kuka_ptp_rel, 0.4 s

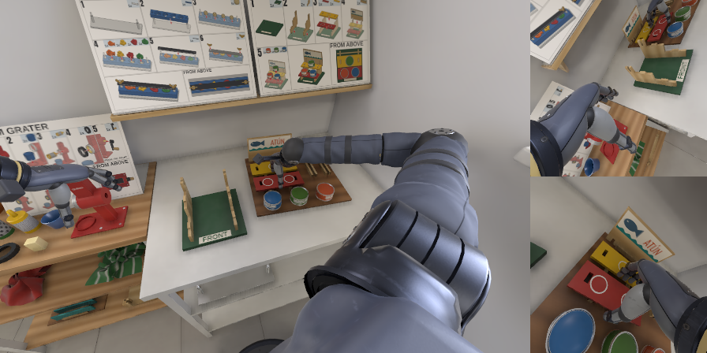R joints 6 84 -25 113 41 -60 73, 464 -481 57, -1 0 -100, 84 -54 -1, 77, tips 15 1 125, 21 93 126, 4 92 125, -12 93 121, -27 91 108. L joints 80 23 -68 78 88 -70 -18, 607 17 213, 0 0 -100, -37 93 0, 96, tips 15 12 123, 21 -106 124, 4 -106 125, -13 -107 122, -28 -104 102. Torso joints 736. Base. Head -45 44. Camera 108 -59 591, 51 -51 -70, -71 -71 0

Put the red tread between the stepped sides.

R: PTP_REL {A1 -0.27, A2 0.29, A3 -0.05, A4 -0.25, A5 0.03, A6 0.42, A7 0.58}
R: GRIP(76.8)
